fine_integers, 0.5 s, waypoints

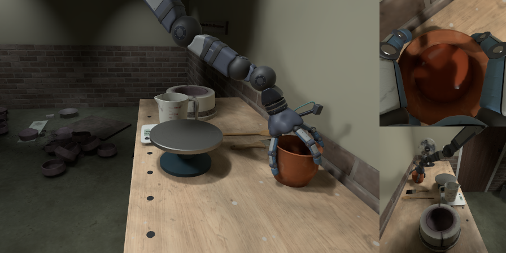R 355 495 878, 32 44 -84, 22 -89 -39, 149, tips 0 -75 148, 67 0 147, 0 90 143, -84 0 147. Base. Camera 915 70 1229, -91 15 -39, 16 99 3
35476,49499,87792,-26471,-2076,-5159,14918,0,-7497,14803,6712,26,14689,2,9020,14286,-8441,6,14664,0,0,0

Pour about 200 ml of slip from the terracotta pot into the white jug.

35599,49573,87806,-26470,-2083,-5146,12549,0,-6836,14952,5228,17,14793,3,8059,14702,-7087,-10,15085,1,-3,0
